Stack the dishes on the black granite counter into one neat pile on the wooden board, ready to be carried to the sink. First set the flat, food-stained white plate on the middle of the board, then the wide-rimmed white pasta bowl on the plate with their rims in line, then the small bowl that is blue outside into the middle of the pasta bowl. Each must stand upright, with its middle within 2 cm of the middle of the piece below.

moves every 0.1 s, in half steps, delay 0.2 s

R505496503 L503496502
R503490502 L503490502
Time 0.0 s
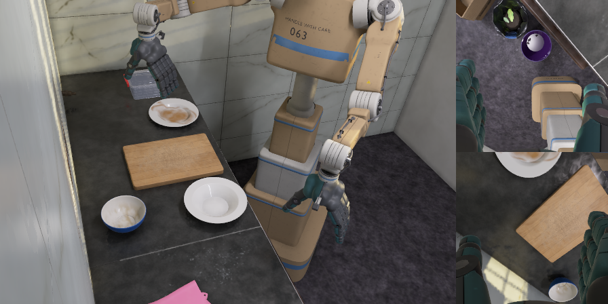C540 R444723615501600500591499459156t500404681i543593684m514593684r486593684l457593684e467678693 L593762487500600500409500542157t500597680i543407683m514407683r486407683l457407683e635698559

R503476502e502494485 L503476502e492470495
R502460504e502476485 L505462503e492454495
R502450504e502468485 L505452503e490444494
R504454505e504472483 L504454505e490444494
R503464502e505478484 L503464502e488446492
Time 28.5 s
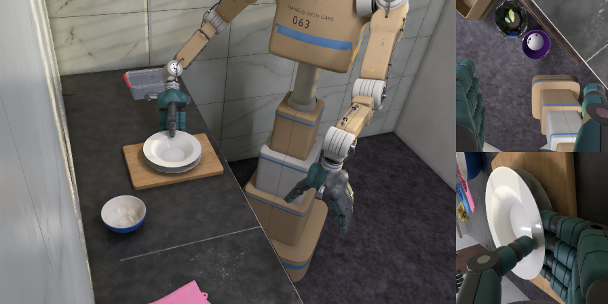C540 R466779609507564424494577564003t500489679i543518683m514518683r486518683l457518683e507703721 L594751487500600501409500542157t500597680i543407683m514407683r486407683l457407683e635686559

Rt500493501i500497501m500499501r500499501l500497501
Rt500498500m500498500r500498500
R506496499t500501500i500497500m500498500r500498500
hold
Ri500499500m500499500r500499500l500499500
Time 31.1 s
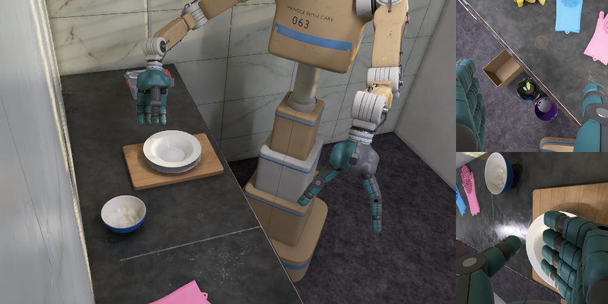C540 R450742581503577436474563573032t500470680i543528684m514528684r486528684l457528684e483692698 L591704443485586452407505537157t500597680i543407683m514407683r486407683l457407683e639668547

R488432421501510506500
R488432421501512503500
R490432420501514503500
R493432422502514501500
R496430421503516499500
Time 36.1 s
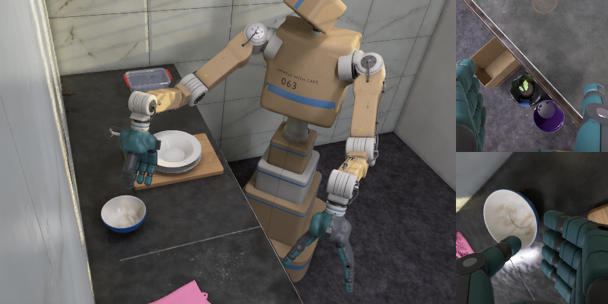C540 R442766522491591459519542589032t500470680i543528684m514528684r486528684l457528684e486732620 L592772443485586452407505537157t500597680i543407683m514407683r486407683l457407683e639737546

R502502504
hold
hold
hold
hold
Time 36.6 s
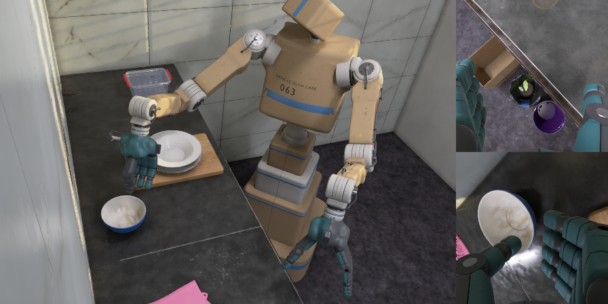C540 R442769522491591459519542589032t500470680i543528684m514528684r486528684l457528684e485738620 L592775443485586452407505537157t500597680i543407683m514407683r486407683l457407683e640743545

R503500499
R500518493
R496538483498500499500t500503500i500497500m500497500r500497500l500497500
R496546483t500503499i500498499m500498499r500498499l500498499
R499540490t500508498i500496499m500496499r500496499l500496499
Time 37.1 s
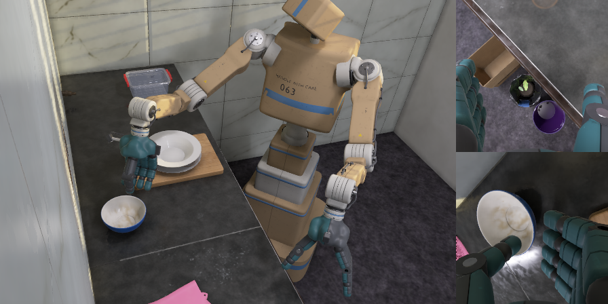C540 R442773521491591459519542589032t500470680i543528684m514528684r486528684l457528684e486737618 L592776443485586452407505537157t500597680i543407683m514407683r486407683l457407683e639743546

R502534497t500501500i500499500m500499500r500499500l500499500
R503530499t500505499i500498500m500498500r500498500l500498500
R502516501t500500501
Rt500502500i500499500m500499500r500499500l500499500
Rt500506498i500497499m500497499r500497499l500497499
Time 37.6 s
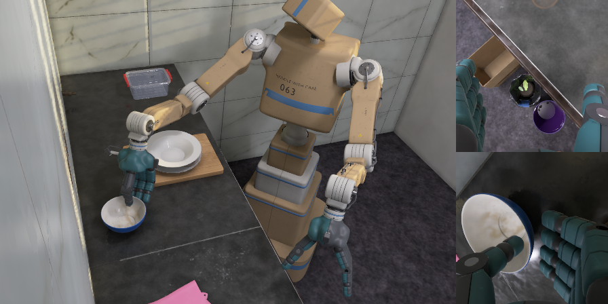C540 R441783518491591459519542589025t500474680i543525683m514525683r486525683l457525683e488739617 L592776443485586452407505537157t500597680i543407683m514407683r486407683l457407683e640743546

Rt500501500i500500501m500500501r500500501l500500501
R504496505t500507498i500497499m500497499r500497499l500497499
Rt500502502i500497501m500497501r500497501l500497501
Rt500502501i500496500m500496500r500496500l500496500
Rt500502502i500496501m500496501r500496501l500496501
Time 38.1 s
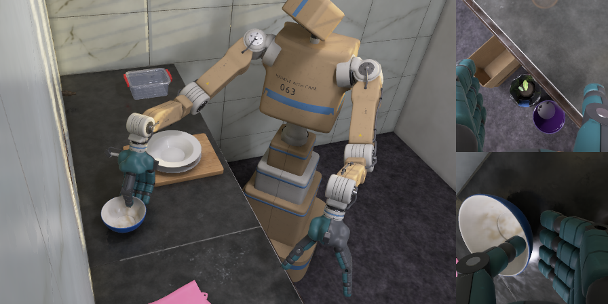C540 R441784518491591459519542589020t500477679i543523683m514523683r486523683l457523683e488739617 L592776443485586452407505537157t500597680i543407683m514407683r486407683l457407683e640743546

Rt500504500i500495500m500495500r500495500l500495500
Ri500495500m500495500r500495500l500495500
Rt500505500i500495500m500495500r500495500l500495500
Rt500505500i500495500m500495500r500495500l500495500
Rt500499500i500495500m500499500r500499500l500495500
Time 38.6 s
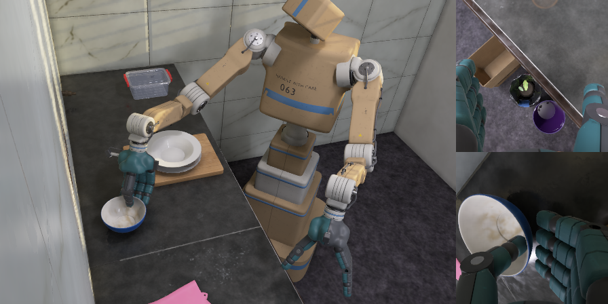C540 R441784518491591459519542589010t500481680i543516684m514516684r486516684l457516684e488739617 L592776443485586452407505537157t500597680i543407683m514407683r486407683l457407683e640743546

Rt500499500i500494500m500501500r500501500l500494500
hold
Rt500509497i500496499m500496499r500496499l500496499
Rt500517493i500493497m500494497r500494497l500493497
Rt500523489i500491496m500491496r500491496l500491496
Rt500522490i500491496l500491496
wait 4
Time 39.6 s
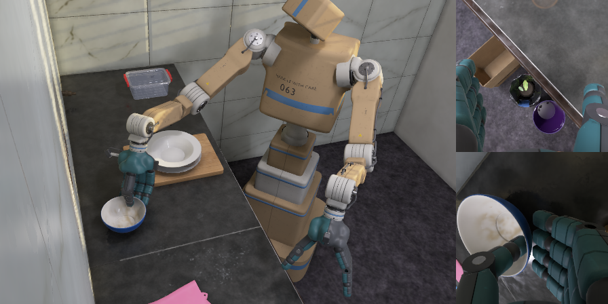C540 R441784518491591459519542589003t500483680i543512683m514512683r486512683l457512683e488739617 L592776443485586452407505537157t500597680i543407683m514407683r486407683l457407683e640743546

R504492505
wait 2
R502492504
hold
R502490504
R504474505494500501500
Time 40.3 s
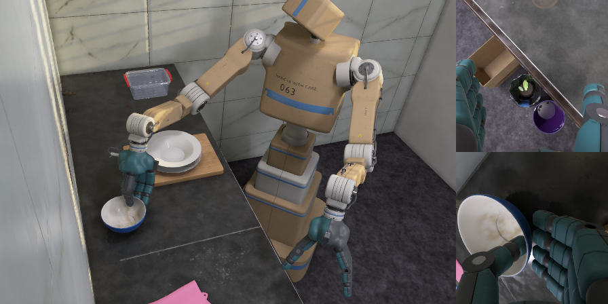C540 R441784518491591459519542589003t500483680i543512683m514512683r486512683l457512683e488739617 L592776443485586452407505537157t500597680i543407683m514407683r486407683l457407683e640743546

R504454505492500502500
R504432505491500504500
R505414508491498504500
R508408524492490502500
R510412547493482500500
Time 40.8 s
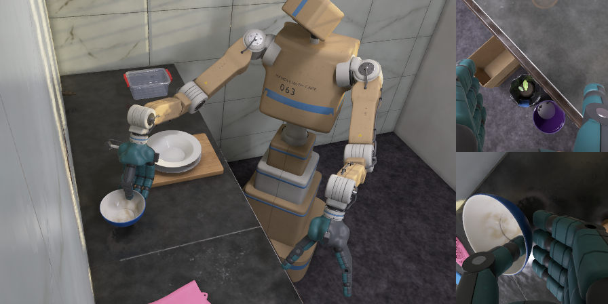C540 R441771519490588454518547587003t500483680i543512683m514512683r486512684l457512683e485739620 L592776443485586452407505537157t500597680i543407683m514407683r486407683l457407683e640743546

R513436570496474500500
R514458582496466500500
R514482590494462498500
R514492590494462498500
R516498591495464497500
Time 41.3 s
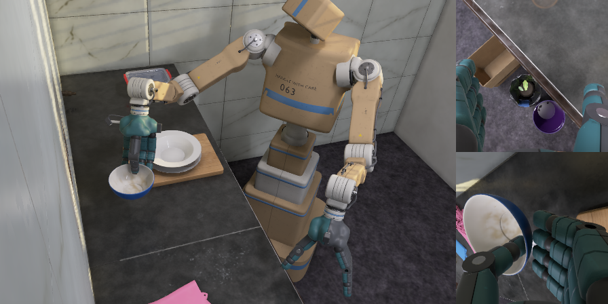C540 R444757534499586450499550586003t500483680i543512683m514512683r486512683l457512683e477739632 L592776443485586452407505537157t500597680i543407683m514407683r486407683l457407683e640743546

R517496589495464497500
R515496588493462496500
R515496588493462496500
R514498590495464497500
R514498590495464497500
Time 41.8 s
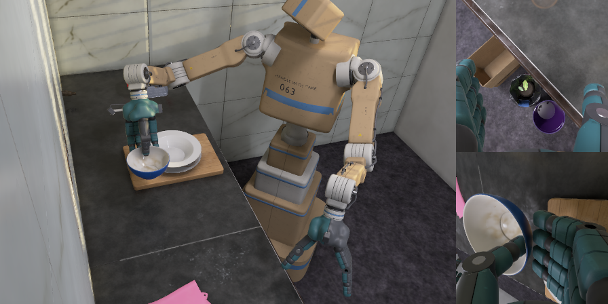C540 R448757560519584449468555577003t500483680i543512683m514512683r486512683l457512683e466738663 L592776443485586452407505537157t500597680i543407683m514407683r486407683l457407683e640743545

R514496590494462494500
R514496590494462494500
R515500588494464494500
R515504588496464495500
R514506582496466495500
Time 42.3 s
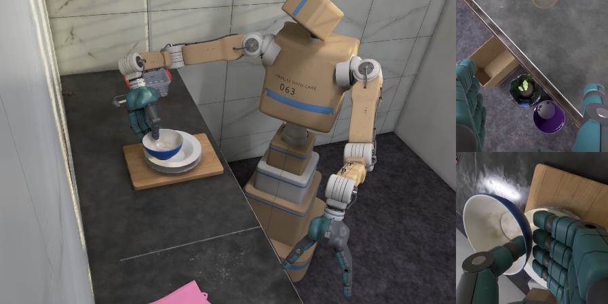C540 R452758583538581455446559560003t500483680i543512683m514512683r486512683l457512683e462729685 L592776443485586452407505537157t500597680i543407683m514407683r486407683l457407683e639743545

R513506572497470493500
R509504546499482494500
R503498518
hold
hold
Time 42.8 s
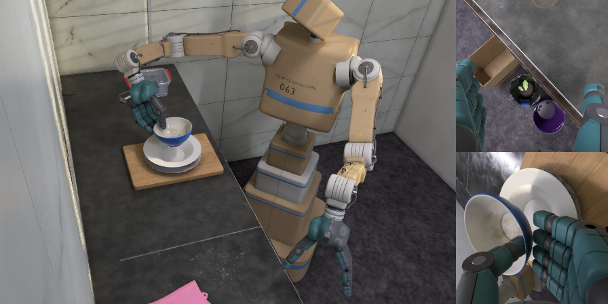C540 R455760597549579462437561547003t500483680i543512683m514512683r486512683l457512683e463724694 L592776443485586452407505537157t500597680i543407683m514407683r486407683l457407683e639742545

R503524502506500509500
R506548502515500517500
R507550500514500516500
R504540500509500513500t500516493i500493497m500493497r500493497l500493497
R502528504505500508500t500505498i500498499m500498499r500498499l500498499
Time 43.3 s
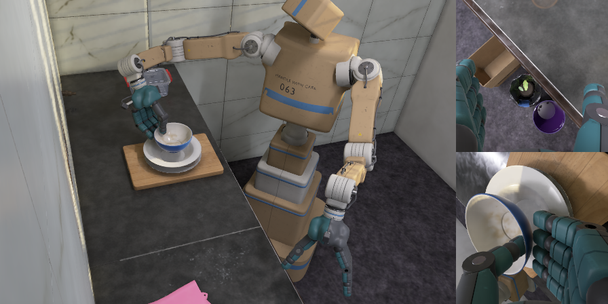C540 R455768597542585469432553551003t500483680i543512683m514512684r486512684l457512683e463728692 L592776443485586452407505537157t500597680i543407683m514407683r486407683l457407683e639743545

R502518504502500504500t500499500i500501500m500501500r500501500l500501500
R502506504i500501500m500501500r500501500l500501500
R505500503t500499499i500502500m500502500r500502500l500502500
Rt500499499i500503500m500503500r500503500l500503500
Rt500495499i500508500m500508500r500508500l500508500
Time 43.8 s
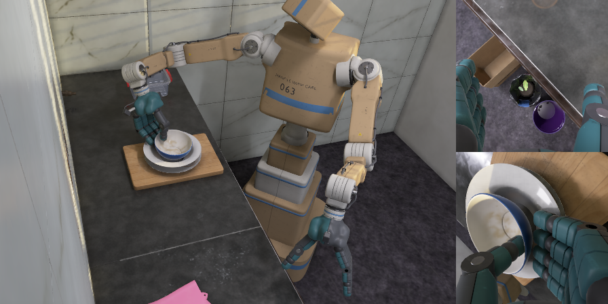C540 R455774597537588472429547553007t500480681i543513683m514513683r486513683l457513683e464733690 L592776443485586452407505537157t500597680i543407683m514407683r486407683l457407683e639742545

Rt500491499i500511500m500511500r500511500l500511500
R501500506t500495500i500509501m500509501r500509501l500509501
R495500508t500493500i500514501m500514501r500514501l500514501
R491492511498502499500i500514501m500514501r500514501l500514501
R489474514496502495500i500514501m500509501r500509501l500514501
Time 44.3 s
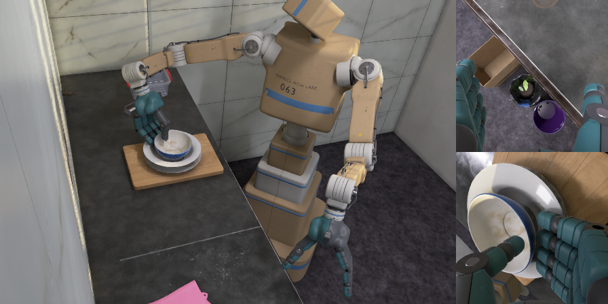C540 R455773597538588472429547553020t500474680i543520682m514520682r486520682l457520682e464733690 L592776443485586452407505537157t500597680i543407683m514407683r486407683l457407683e639742545

R484454518492500490500i500511501m500503501r500503501l500511501
R479438522487500482500t500499500i500502501m500498501r500498501l500502501
R469428530485500479500i500497500l500497500
R454426542487500482500i500496500l500496500
R443434549490500489500i500497500m500497500r500497500l500497500
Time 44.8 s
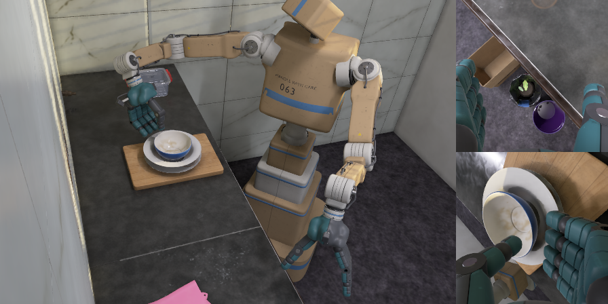C540 R450763601546582465435558550034t500470680i543530684m514530684r486530684l457530684e463725694 L591776443485586452407505537157t500597680i543407683m514407683r486407683l457407683e639742545

R444450550
R454468542
R478484524
hold
hold
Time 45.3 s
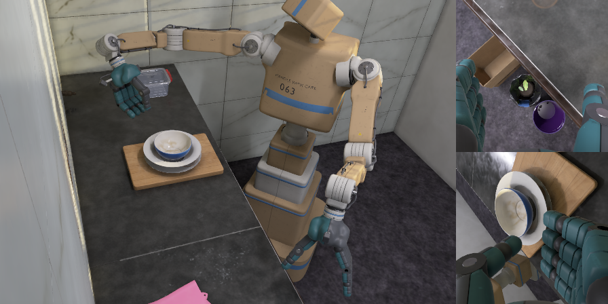C540 R436750611552576460439565546031t500470680i543527684m514527684r486527684l457527684e461715695 L592776443485586452407505537157t500597680i543407683m514407683r486407683l457407683e639742545

hold
R504496505
hold
hold
hold
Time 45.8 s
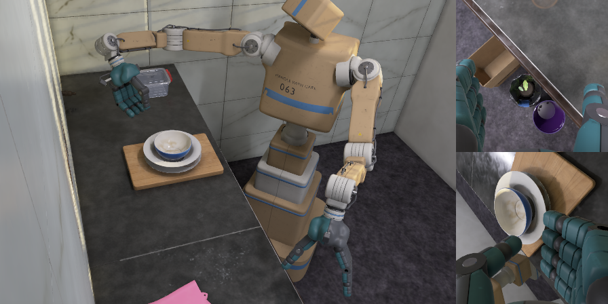C540 R436750612552576461439565546030t500470680i543527684m514527684r486527684l457527684e461715695 L592776443485586452407505537157t500597680i543407683m514407683r486407683l457407683e639742545

hold
hold
hold
hold
hold
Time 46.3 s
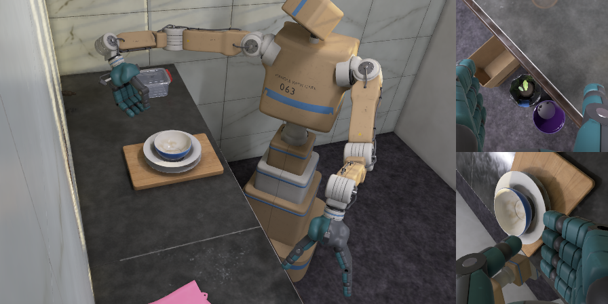C540 R436750612552576461439565546030t500470680i543527684m514527684r486527684l457527684e461715694 L592776443485586452407505537157t500597680i543407683m514407683r486407683l457407683e639742545

done
